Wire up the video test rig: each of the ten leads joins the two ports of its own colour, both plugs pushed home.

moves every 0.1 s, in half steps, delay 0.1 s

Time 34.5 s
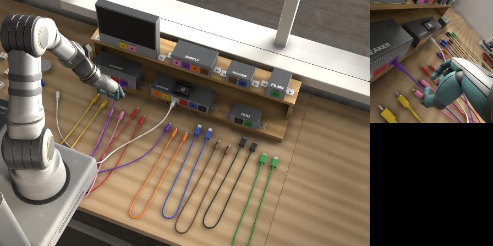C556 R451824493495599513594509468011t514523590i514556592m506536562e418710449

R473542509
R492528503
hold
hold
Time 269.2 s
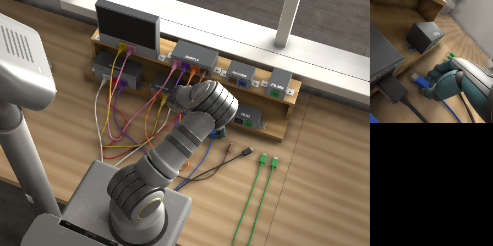C556 R534839469503599510597500474011t513526604i520551605m505548605e523733421

Rt502521492i498490497m499492496
hold
R502502500m500492496
Ri499489496m500491496
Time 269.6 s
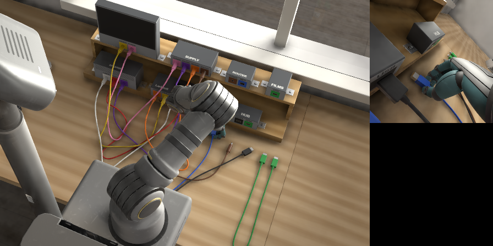C556 R534839469503599510597500474008t513529604i519551605m505548604e523733421

hold
hold
R500482498
R499462494
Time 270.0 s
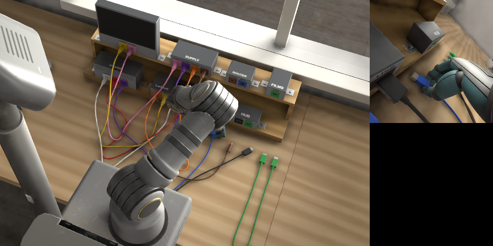C556 R534838469503599510597500474007t513529604i520551605m505548604e523733420

R501440492500504500500
R505430491498506498500e493456471
R514430495498512498500
R522434496498514496500
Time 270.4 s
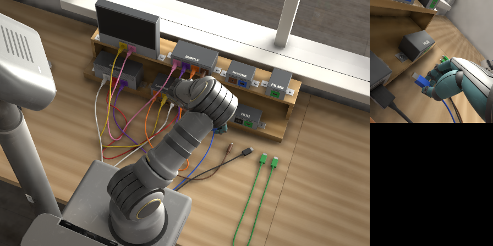C556 R534828468504599510596499472007t513529604i520551605m506548604e522727417

R528424499498512496500
R532408501498508496500
R533402505498508496500e484460465
R531410505496512496500
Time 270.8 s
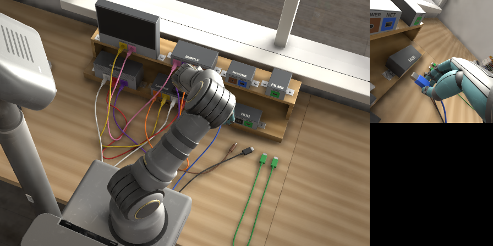C556 R539814468507599508594497465007t513529604i520551605m506548604e520720412

R525438510496514496500
R520462514496512496500
R513484511498508496500
hold
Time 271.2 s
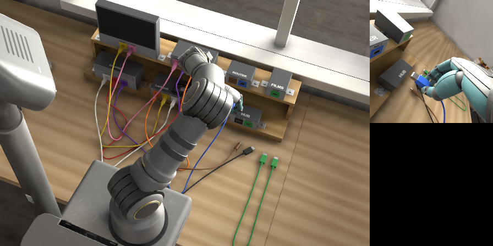C556 R543803470509599505591494458007t513529604i520551605m506548604e518716409

hold
hold
R506508516
R511514531
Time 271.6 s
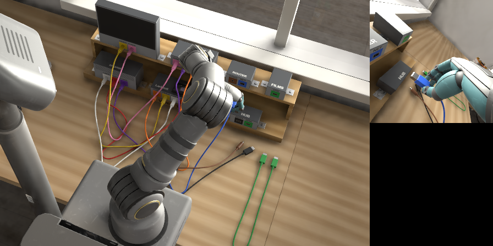C556 R544803470510599505590493457007t513529604i520551605m506548604e518717410

R519520544
R521520548
R521516550
R519510548
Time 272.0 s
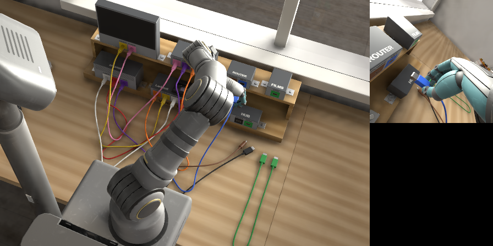C556 R547806478510599505590493457007t513529604i520551605m506548604e519722415

R516504541
R511500529e504524518
R508498515
hold
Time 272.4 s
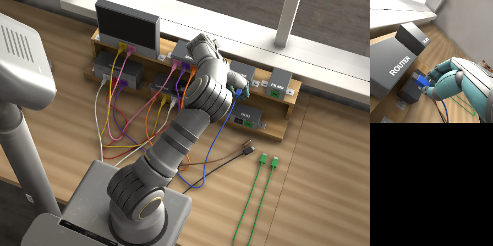C556 R550807485510599505590493457007t513529604i520551605m506548604e520729421

hold
R500500500
hold
R500500502
R503500506
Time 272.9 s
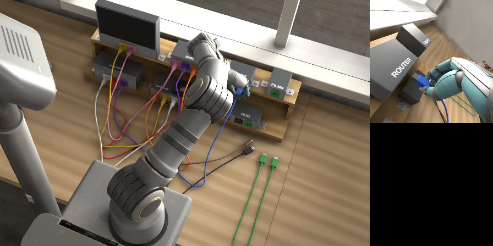C556 R550807485510599505590493457007t513529604i520551605m506548604e520729421

R503498512
R503498514
R503498514
R503500514
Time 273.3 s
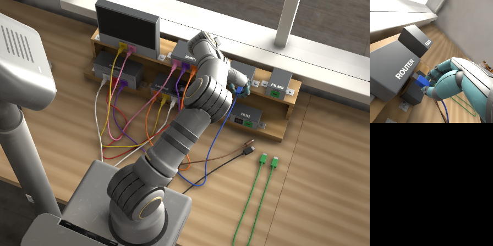C556 R550807487510599505590493457007t513529604i520551605m506548604e520730422

R503500512
R503500510
hold
hold
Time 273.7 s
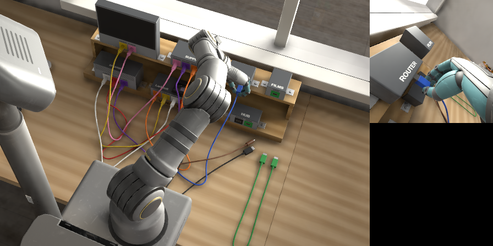C556 R551807488510599505590493457007t511529604i520551605m505548605e519731423

hold
R498498502
R497498494
R497498488
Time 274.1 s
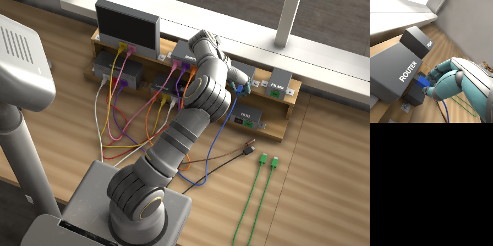C556 R550807488510599505590493457007t511529604i520551605m505548605e519731423

R496500484
R497500486
hold
hold
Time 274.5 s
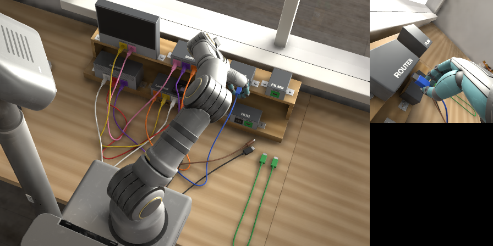C556 R550807486510599505590493457007t512529604i520551605m506548605e520729421

hold
R506500503
R509500507
R509500511
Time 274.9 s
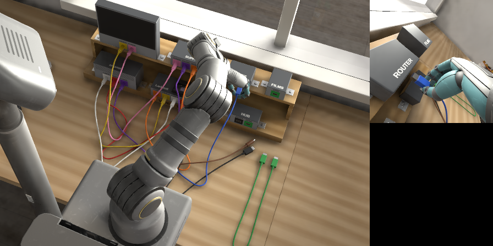C556 R550807486510599505590493457007t512529604i520551605m506548605e520729421

R507500511
R503500512
R503500512
R501500508
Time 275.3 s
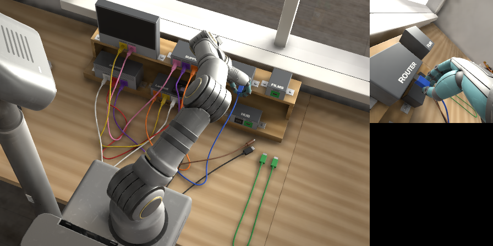C556 R551807488510599505590493457007t512529604i520551605m506548605e519731423

hold
R500498504
hold
hold
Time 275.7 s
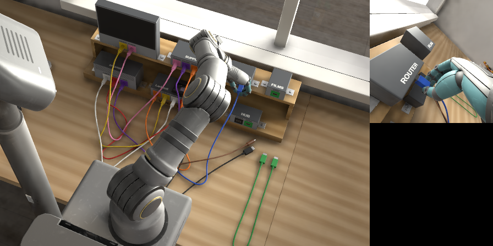C556 R551807488510599505590493457007t512529604i520551605m506548605e519731423

R501500510
R500498516
R500498520
R500498522
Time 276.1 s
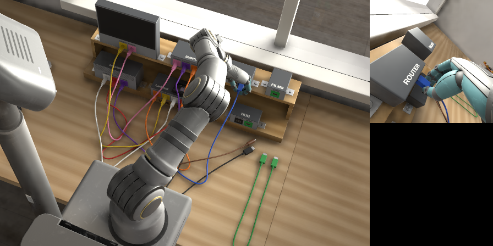C556 R551807489510599505590493457007t512529604i520551605m505548605e519732424

R504500524
R506502523
R504500520
hold
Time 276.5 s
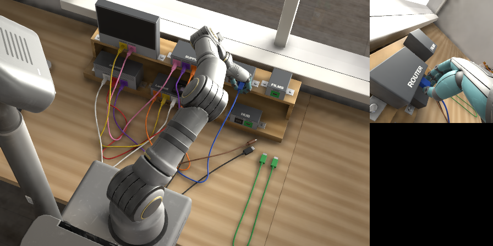C556 R552807491510599504590493456007t511530603i520551605m505548605e518734426

hold
R501500508502500500500t505524489i498486495m500488494
R500500498t506531484i497482493m499484492
R500500498500500500500t505523489i498487495m500489494
R500498500t502507497i499497498m499499498
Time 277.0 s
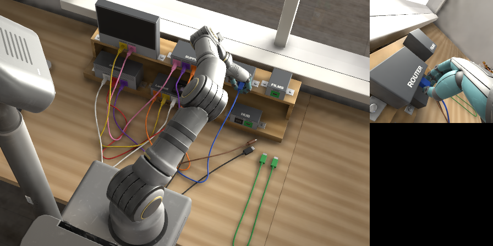C556 R552807491510599504589492456007t512530603i520551605m506548605e518734426

Rt500495501i499503500m499506500
Rt500493501i499504500m500507501
Rt500493501m499507501
Ri500502500m499505501
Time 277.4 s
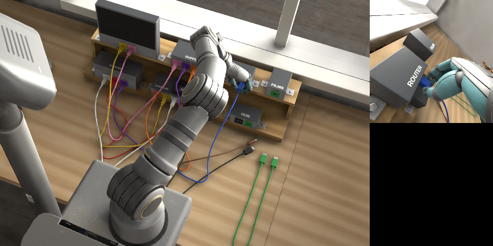C556 R552807491510599504590492456014t512527604i520554605m506552605e518733425

Rt500499500m499501500
R500498498i501500500
R497488490i500499500e507490487
R492476479m500499500
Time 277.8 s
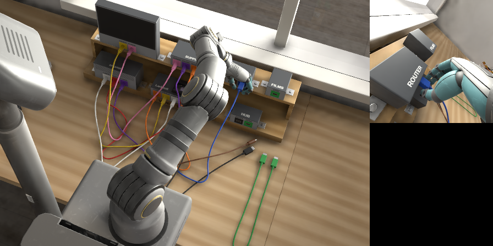C556 R552807491510599504590492456020t512523604i520556605m505556605e518733425

R486464461
R483458449
R480458442
R478462442
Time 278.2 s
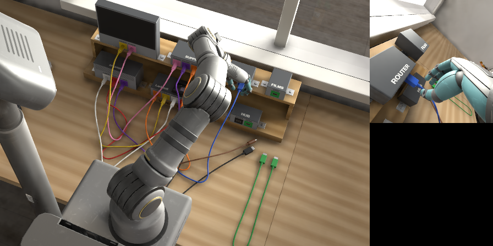C556 R549801484511599504590492456019t512523604i520555605m505555605e519723418

R481470450
R486478459e495470466
R492486477
R497494490
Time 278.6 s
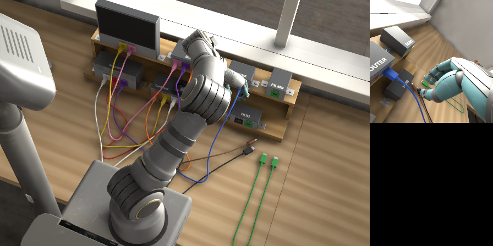C556 R546796475511599504590492456019t512523604i520555605m505555605e517717411

hold
hold
hold
Rt500496501i500505501m500497498
Rt500486502i498516502m499487488
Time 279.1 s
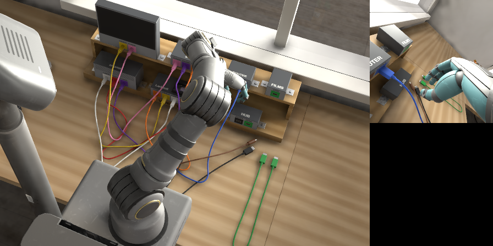C556 R545795474510599504590492456019t512523604i520555605m505555605e517717411

Rt500475501i496527501m499481472
Rt501471498i495528497m500485463
Rt501478497i495519496m501493473
Rt500487497m501500485
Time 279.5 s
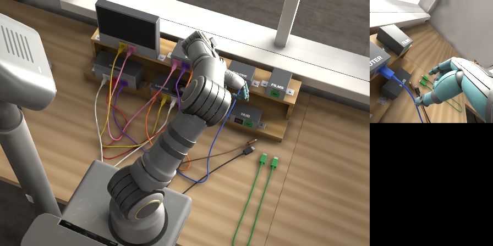C556 R545795474510599504590492456044t512502606i517580607m504537579e517717411

Ri498505498m501501494
hold
Rt500505501i499498500m500500498
R509504493502504502500t500510499i499493497
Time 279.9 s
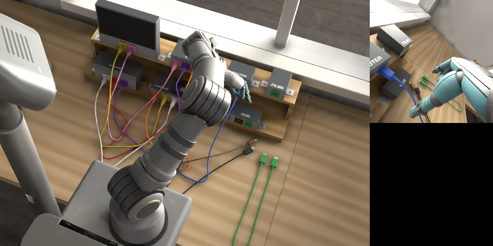C556 R545795474510599504590492456059t513490603i513586605m505537563e517717411

R522510482505508506500t500514495i500489491
R539524468507514509500t500514488i500491489
R550538459509518513500t500511488i500491488
R556556452509522513500t501510491i501490493
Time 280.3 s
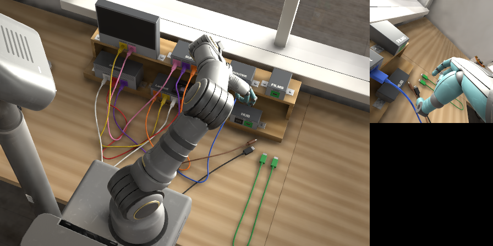C556 R551799470506600507586498450034t513508595i513571595m505536562e520717408

R553572450511524513500t501510496i501489496e540526478
R544588457509524511500t501509499i501491499e543536488
R533598465509522509500t500505500e542546498
R522600476507518505500i501495500
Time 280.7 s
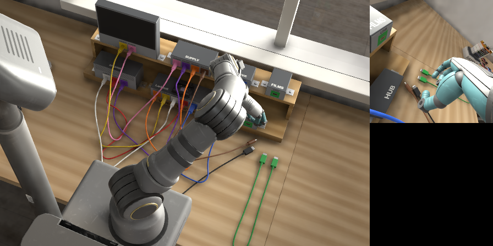C556 R558812463500599512579507439019t514517591i514561591m505536562e525721405

R514596482504512504500t500503500
R509578491502506502500t500500499
R504558496t501503499i500499500
R502534498t500500499i500499499
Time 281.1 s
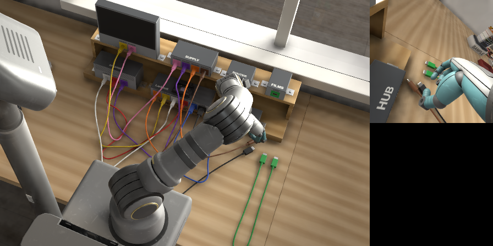C556 R561828460499599514574510434015t514519591i515557591m505536562e530729408

Rt500507498i501492497m500500498
Rt500502500i500500501m500501500
Rt500505499i500495499m500500499
Rt500499501i499504501m500500501
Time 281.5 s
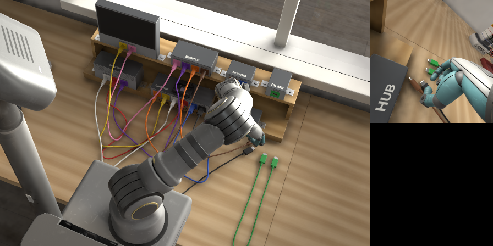C556 R561831460499599515574511434009t514524590i515554591m505537562e531732409

hold
hold
R503508506502508500500i500501501
R505516510502516502500
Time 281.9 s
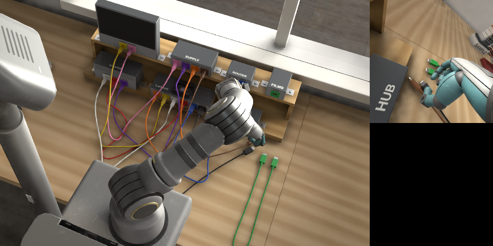C556 R561831460499599515574511433011t514523590i514556591m505537562e531732409

R509528513502520502500
R509534513502520502500
R509536511e510542517
R505534508500506500500
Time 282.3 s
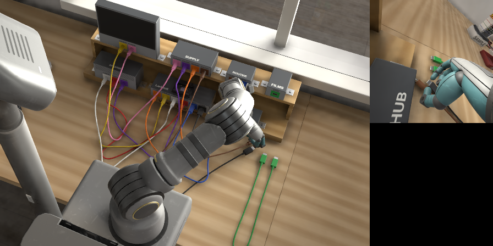C556 R563836462500599516565512425011t514523590i515556592m505537562e532737412

R504530504
R502522502
R500514500
hold
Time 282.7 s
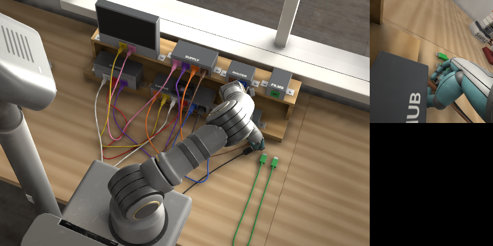C556 R563841463500599516564512424011t514523590i515556592m505537562e533742414

hold
hold
Rt500502500i500497500
Rt501505500i501495500
Ri501495500
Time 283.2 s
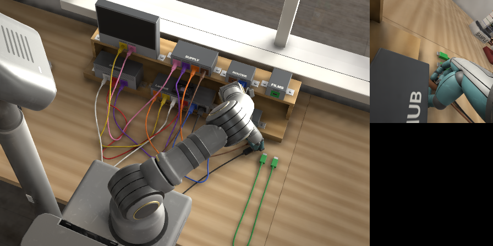C556 R563842463500599516564512424010t514523590i515555592m505537562e533742414

Ri500495500
Ri500495500
Rt500501500i500495500
Rt500500499i501497498
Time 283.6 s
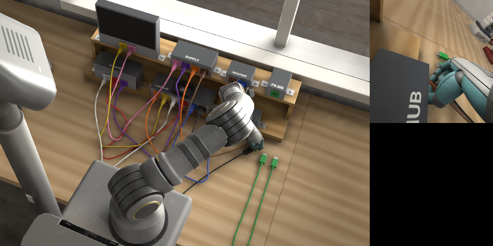C556 R563842463500599516564512424003t515527591i515549593m505537562e533742414

Rt501508495i502491493m500500498
Rt502515491i504485489m500500497
Rt502517490i503485490
Rt502518491i503484491m500500497
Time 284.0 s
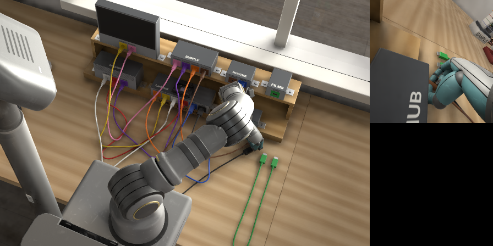C556 R563842463500599516564512424001t515529589i516547590m505537560e533742414

R500502500
R500506500i503484490m500500497
Ri503483488
hold
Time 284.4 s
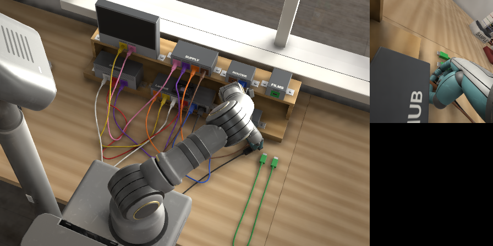C556 R563842463500599516564512424000t514529590i516547591m505537557e533743414

Rt503517490m500500498
hold
hold
R497482494m500501498
R495458488500498500500
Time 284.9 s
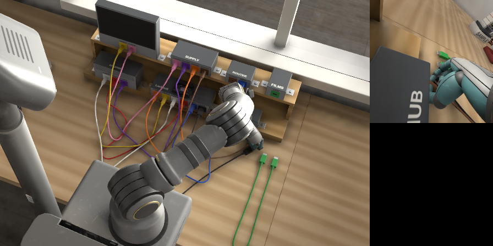C556 R563842463500599516564512424000t515529590i516547591m505537555e533743414

R488426483496494496500
R480402482493490495500e481426472
R471386487489482489500e469420473
R463382494484476485500e460422478
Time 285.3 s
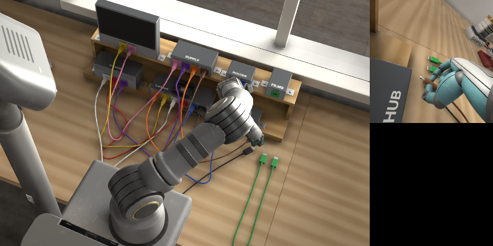C556 R561829460502599514568509427000t515529590i516547591m505538553e530729409

R450386507480470480500e449430493
R438394522479466476500e442440506
R426410540479462474500e444458522
R423430550481462472500
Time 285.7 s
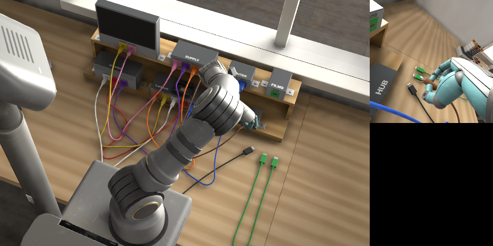C556 R551809461513599504581491442000t515529590i516547591m505538553e520718409

R431464557483466474500
R447496558488470477500
R469520551490478483500
R486528542495486488500
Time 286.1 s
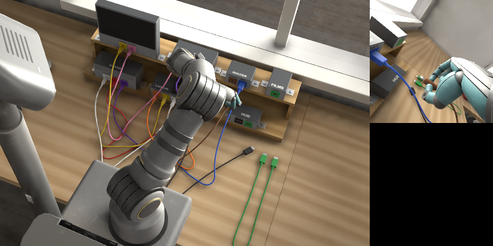C556 R541802470527596499588475459000t515529590i516547591m505538553e514718416

R496522524
hold
hold
hold
